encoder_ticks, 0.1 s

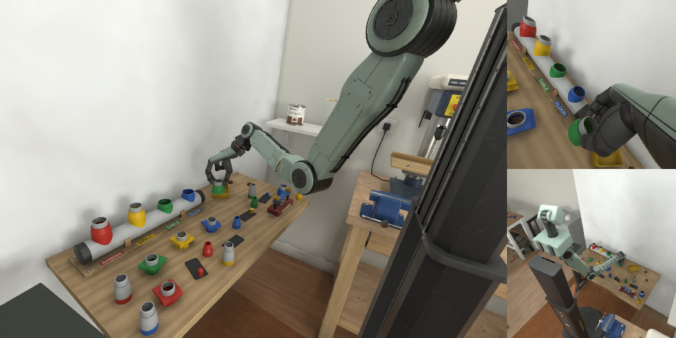R joints 33 17 87 25 -76 -44, 610 -226 146, 0 0 -100, 98 19 0, 32, tips 20 30 148, 31 82 150, 7 81 150, -14 50 69. Torso joints 799. Base. Camera 120 588 610, 35 -85 -38, -90 -41 10
2423,2236,3036,2336,1180,1546,32,20,30,148,31,82,150,7,81,150,-14,50,69,799,0,0,2048

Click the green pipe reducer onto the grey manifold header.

2352,2233,3075,2278,1188,1662,18,24,67,135,28,63,144,7,60,142,-14,50,68,799,0,0,2048
